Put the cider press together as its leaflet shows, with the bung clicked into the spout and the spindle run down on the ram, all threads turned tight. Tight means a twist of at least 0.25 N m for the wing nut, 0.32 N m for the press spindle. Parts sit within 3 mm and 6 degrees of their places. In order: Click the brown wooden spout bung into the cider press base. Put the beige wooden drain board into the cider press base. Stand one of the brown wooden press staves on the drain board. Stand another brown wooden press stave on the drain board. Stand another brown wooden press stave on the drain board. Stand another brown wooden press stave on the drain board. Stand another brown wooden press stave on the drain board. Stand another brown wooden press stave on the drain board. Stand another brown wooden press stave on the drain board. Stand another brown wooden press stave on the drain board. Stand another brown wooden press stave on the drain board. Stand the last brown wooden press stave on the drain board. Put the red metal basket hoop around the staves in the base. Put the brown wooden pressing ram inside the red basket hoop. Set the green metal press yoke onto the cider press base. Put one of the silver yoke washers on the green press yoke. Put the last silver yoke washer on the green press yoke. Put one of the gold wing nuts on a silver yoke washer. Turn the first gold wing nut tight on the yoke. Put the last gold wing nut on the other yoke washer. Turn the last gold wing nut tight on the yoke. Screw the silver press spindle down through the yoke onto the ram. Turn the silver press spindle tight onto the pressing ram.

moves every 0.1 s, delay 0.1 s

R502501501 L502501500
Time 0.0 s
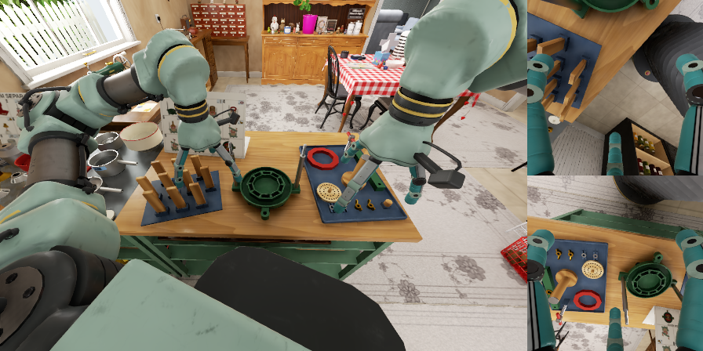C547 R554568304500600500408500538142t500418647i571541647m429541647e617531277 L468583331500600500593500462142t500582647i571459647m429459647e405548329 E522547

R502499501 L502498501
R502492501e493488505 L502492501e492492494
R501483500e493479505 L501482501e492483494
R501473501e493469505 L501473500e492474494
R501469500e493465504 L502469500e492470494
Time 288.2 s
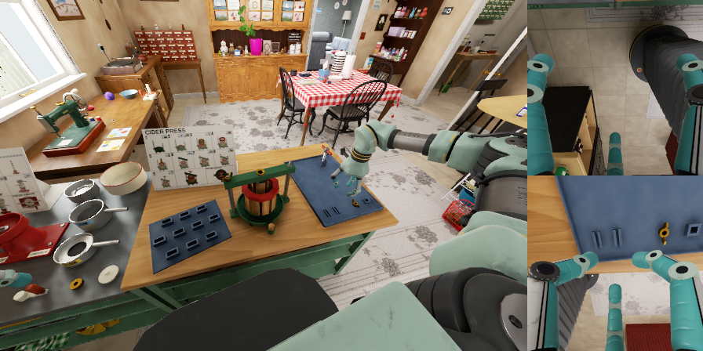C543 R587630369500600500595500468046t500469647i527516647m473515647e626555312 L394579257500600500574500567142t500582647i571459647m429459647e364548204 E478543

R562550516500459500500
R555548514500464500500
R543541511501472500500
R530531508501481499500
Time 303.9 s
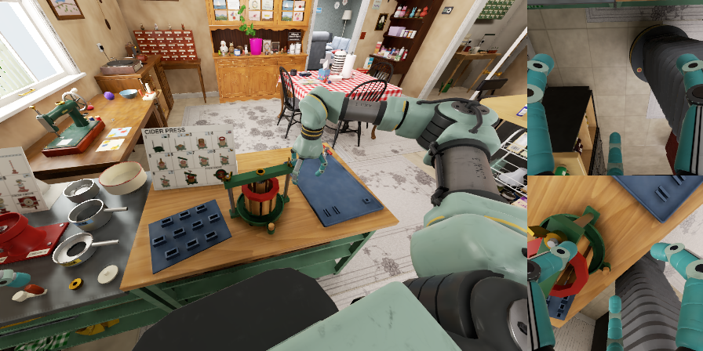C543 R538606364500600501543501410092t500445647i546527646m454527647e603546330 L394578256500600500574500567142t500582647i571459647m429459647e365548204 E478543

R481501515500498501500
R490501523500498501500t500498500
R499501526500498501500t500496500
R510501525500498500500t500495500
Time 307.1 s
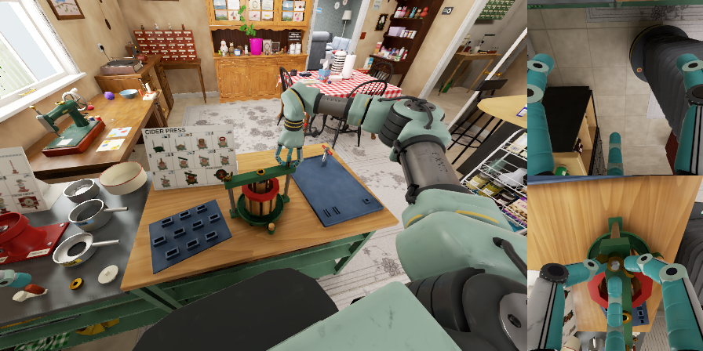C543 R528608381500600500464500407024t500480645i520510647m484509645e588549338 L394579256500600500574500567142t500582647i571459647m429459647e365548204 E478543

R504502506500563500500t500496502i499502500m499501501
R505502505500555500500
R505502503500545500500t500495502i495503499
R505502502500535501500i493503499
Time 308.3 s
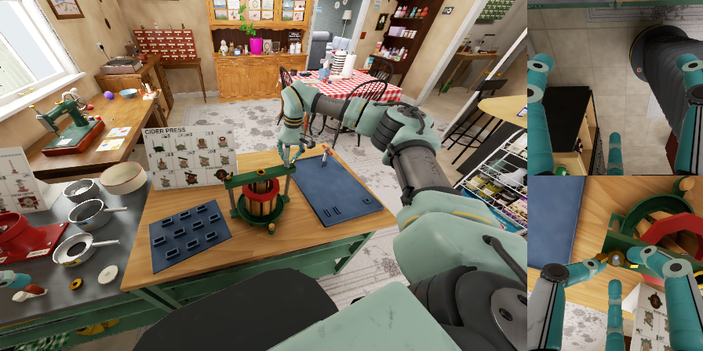C543 R528608384501600500401501485033t500479646i529508648m480511647e586552339 L394579256500600500574500567142t500582647i571459647m429459647e365548204 E478543

R504502497500482501500t500483501i485509495
R504502497500477500500t500482502i485510495
R505502499500482500500t500482503i486510496
R502498500500493501500t500494501i488509496
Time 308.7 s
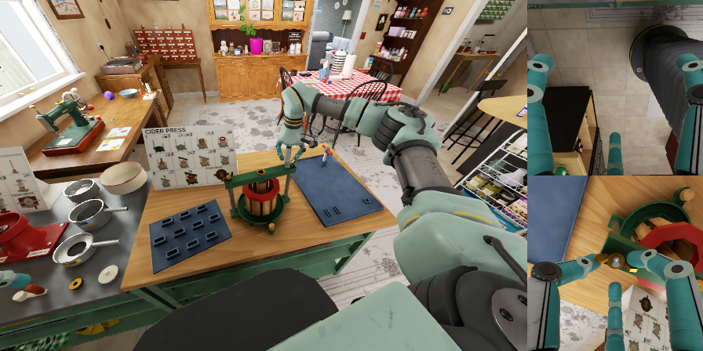C543 R529608384500600500404500471041t500468647i523512646m476514647e587552339 L394579256500600500574500567142t500582647i571459647m429459647e365548204 E478543

R500494502500503501500t500507499i491506497
R499486502500511500500t500510499i492506498
R500475502501517500500t500508499i493505498
R507467503501518500500
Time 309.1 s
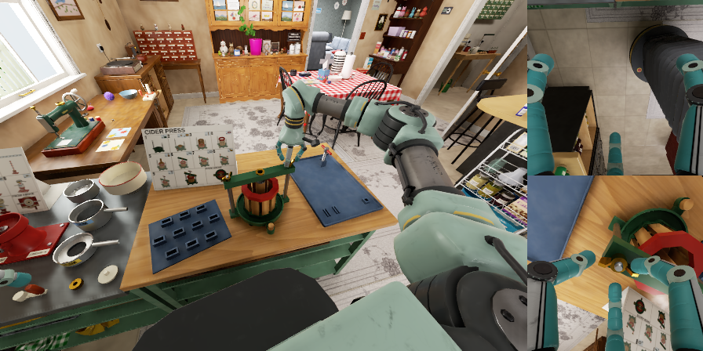C543 R529608384500600500406500467044t500465647i520518645m475514647e586551339 L394579257500600500574500567142t500582647i571459647m429459647e364548204 E478543

R519465505501516501500t500502500
R534477507500511500500i502496501
R546491509t500501500i508494503
R546502510500503500500i508495503
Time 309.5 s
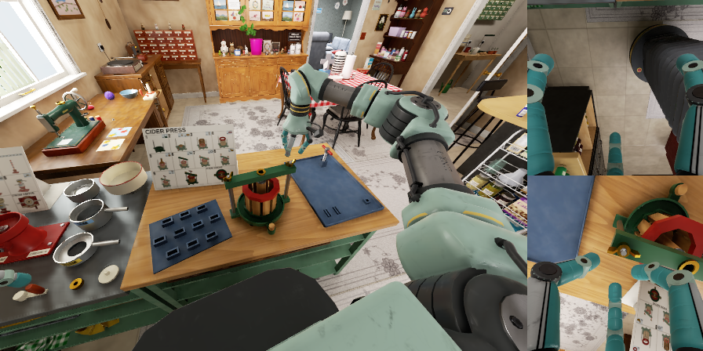C543 R534597385500600500401500487040t500471647i514522644m475514647e589546338 L394579256500600500574500567142t500582647i571459647m429459647e365548204 E478543

R538508508i507495502
R525507505
hold
Ri501499500
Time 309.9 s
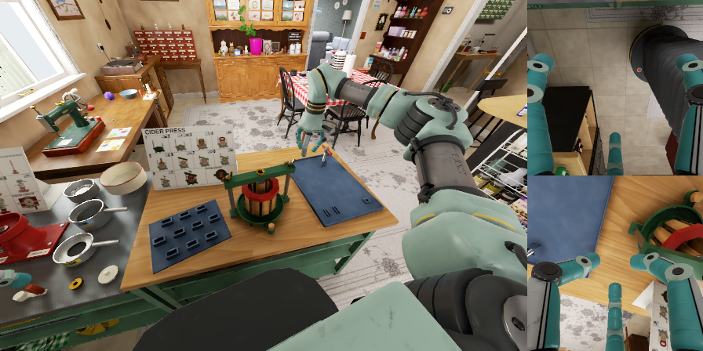C543 R546598388500600500401500489041t500471647i524515647m475514647e595546335 L394579257500600500574500567142t500582647i571459647m429459647e364548204 E478543

hold
R502501500
hold
hold
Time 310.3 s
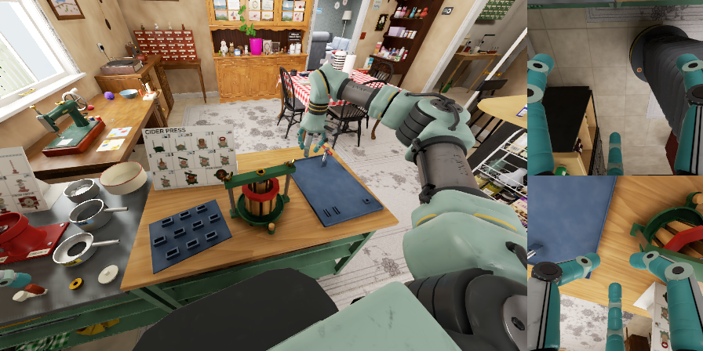C543 R547598388500600500401500489041t500472647i525514647m475514647e596547335 L394579256500600500574500567142t500582647i571459647m429459647e365548204 E478543

B500494503
B501483509
B502470516
B503459523
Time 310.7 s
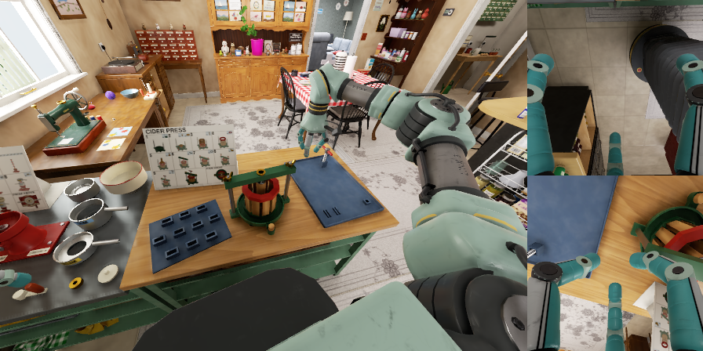C543 R548597388501600501401501489041t500472647i525514647m475514647e598547335 L395579257500600500574500567142t500582647i571459647m429459647e367548205 E478543

B504449528
B505440532
B506435535
B506432537
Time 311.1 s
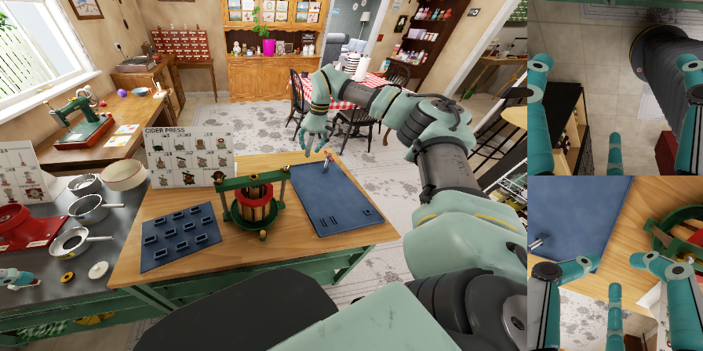C543 R549598389500600500401500489041t500472647i525514647m475514647e597547335 L395579257500600500574500567142t500582647i571459647m429459647e365547206 E478543

B506431538
B506431538
B506436535
B504444530
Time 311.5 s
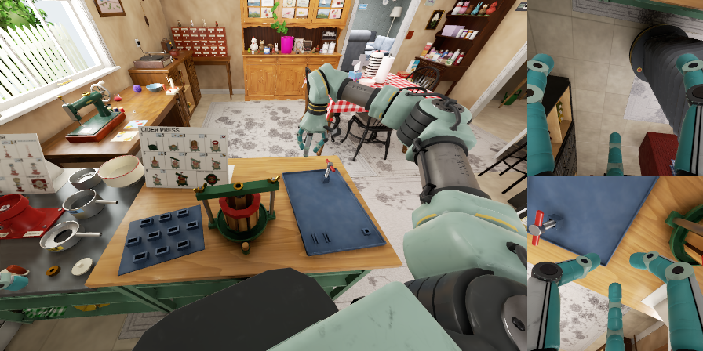C544 R546599386500600500401500489041t500472647i525514647m475514647e595546330 L393579254500600499574501567142t500582647i571459647m429459647e363548197 E478543

B502453525
B501462518
B502475513
B502489507
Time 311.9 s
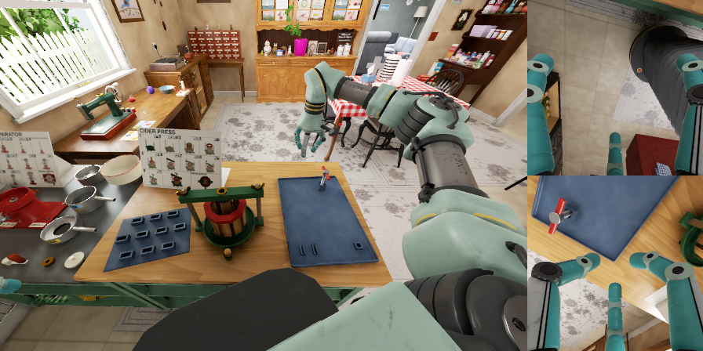C543 R542598386499600501401500489041t500472647i525514647m475514647e587546334 L389578255499600500574501567142t500582647i571459647m429459647e358550198 E478543

hold
hold
hold
hold
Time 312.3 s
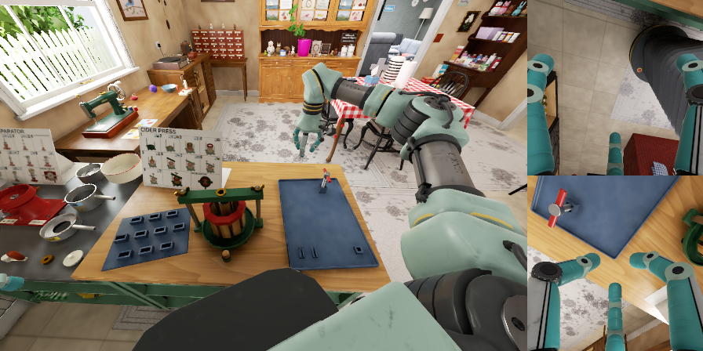C543 R543598387501600500401501489041t500472647i525514647m475514647e590547335 L389580256500600500574500567142t500582647i571459647m429459647e361550199 E478543

hold
hold
R500501499
hold
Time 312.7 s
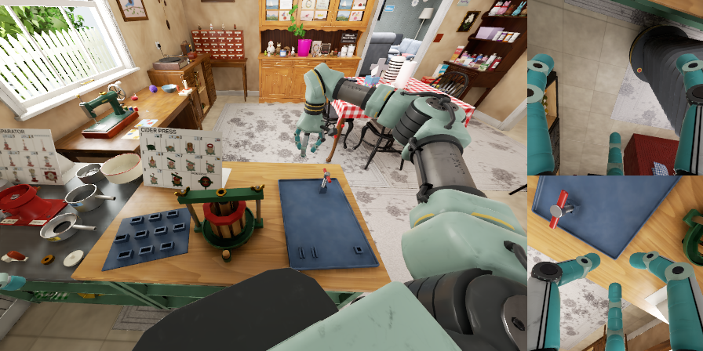C543 R543599387500600500401500489041t500472647i525514647m475514647e589547334 L390579256500600500574500567142t500582647i571459647m429459647e360550200 E478543

hold
hold
hold
R507505500t500498500i502501500m498501500
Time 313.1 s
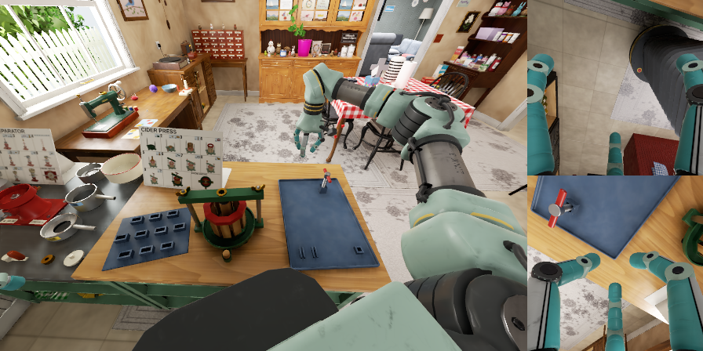C543 R543599387500600500401500489041t500472647i525514647m475514647e590547334 L390579256500600500574500567142t500582647i571459647m429459647e361550199 E478543

R513511502t500492500i507504500m493504500
R524522505500501500500t500493500
R535531509500502500500
R545539511500503500500
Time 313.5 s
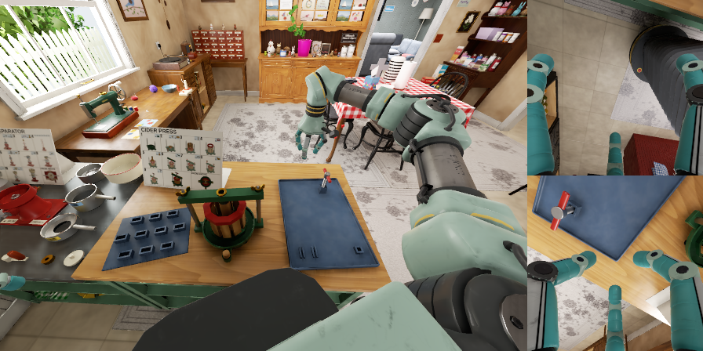C543 R546601388500600500401500489053t500465647i530517647m470517647e591548334 L390579256500600500574500567142t500582647i571459647m429459647e361550200 E478543

R551544512500503501500
R553546512500503501500
R553547512500503500500
R548544511500503500500
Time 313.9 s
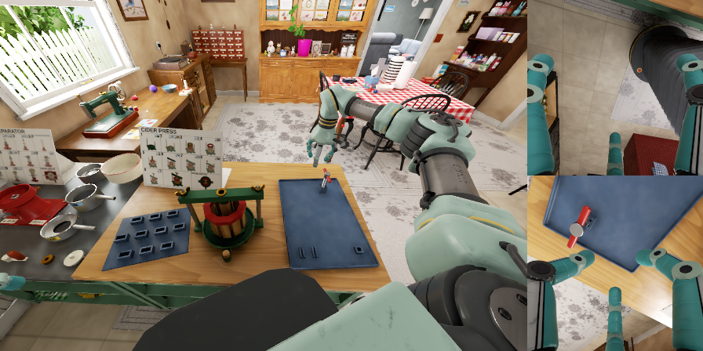C543 R561615392500600500400500493056t500464647i531518647m469518647e597555331 L390579256500600500574500567142t500582647i571459647m429459647e360550200 E478543

R540540509500503500500
R528531507
R518522504
R509512502
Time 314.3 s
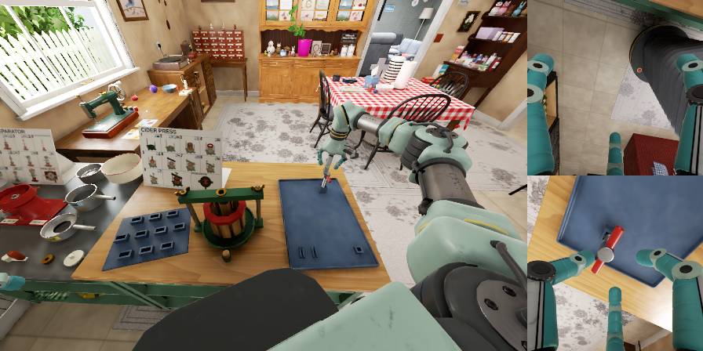C543 R575628395500600499400500496056t500464647i531518647m469518647e599562330 L390579256500600500574500567142t500582647i571459647m429459647e360550199 E478543

R504506500
hold
hold
hold
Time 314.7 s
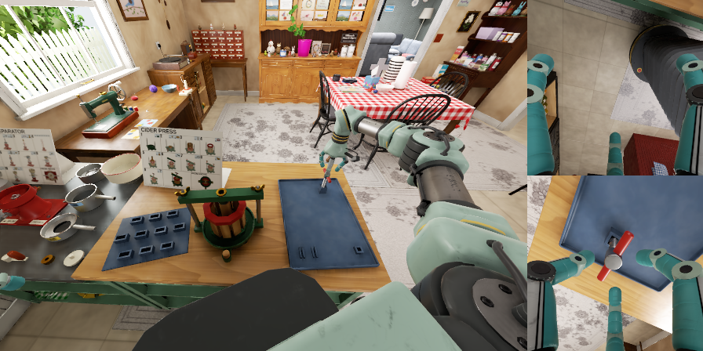C543 R577631396500600500400500496056t500464647i531518647m469518647e599563330 L390579256500600500574500567142t500582647i571459647m429459647e360550199 E478543

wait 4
R499506500
R498511501
R498519501
R499523501
R500523501
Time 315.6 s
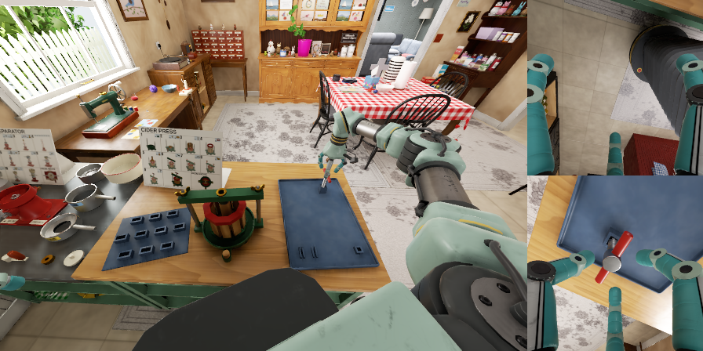C543 R576634396500600500400500496056t500464647i531518647m469518647e598565330 L390579256500600500574500567142t500582647i571459647m429459647e360550200 E478543

R500518500
R500511500
hold
hold
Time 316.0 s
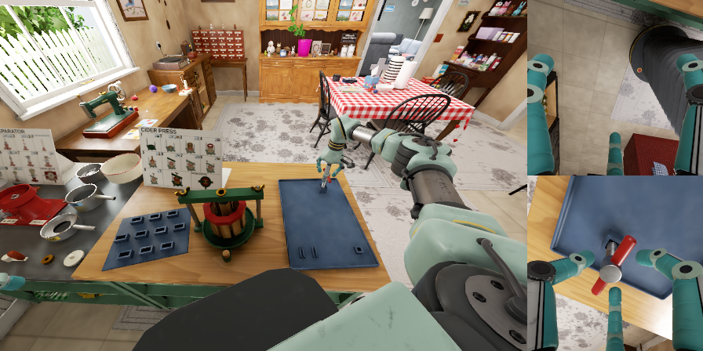C543 R575640396500600499400500496056t500464647i531518647m469518647e596568331 L390579256500600500574500567142t500582647i571459647m429459647e360550199 E478543

hold
Rt500505500i495498500m504498500
Rt500513500i489494500m511494500
Rt500513500i489494500m511494500
Rt500513500i488493500m511493500
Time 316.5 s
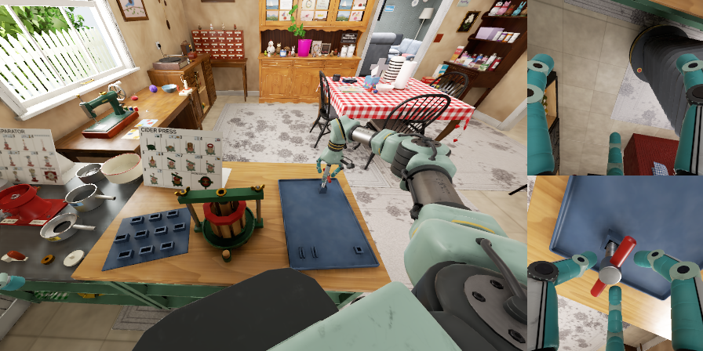C543 R575640396500600500400500496046t500470647i527516647m473516647e596568331 L390579256500600500574500567142t500582647i571459647m429459647e360550199 E478543

Rt500502499i494497499m506496499
Rt500505497i493496496m507496496
Rt500513493i485491490m515491491
Rt500521489i478486484m522487485
